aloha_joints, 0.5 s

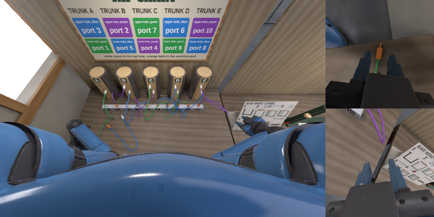R joints 62 -6 138 30 -106 -90, 332 -462 1136, 59 -9 -80, 53 -71 47, 37. L joints 53 4 91 -29 -104 104, 203 553 930, -48 15 -86, 31 95 -1, 36. Torso joints 831. Base. Head 0 62. Camera 95 1 1738, 47 0 -88, 0 -100 0
[0.923, 0.065, 1.583, -0.508, -1.807, 1.820, 0.38, 1.087, -0.113, 2.416, 0.527, -1.847, -1.575, 0.39, 0.831, 0.000, 0.000, 0.000, 0.000, 1.081]

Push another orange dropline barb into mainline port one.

[0.936, 0.058, 1.556, -0.497, -1.760, 1.825, 0.38, 1.086, -0.114, 2.417, 0.527, -1.847, -1.575, 0.39, 0.831, 0.000, 0.000, 0.000, 0.000, 1.081]
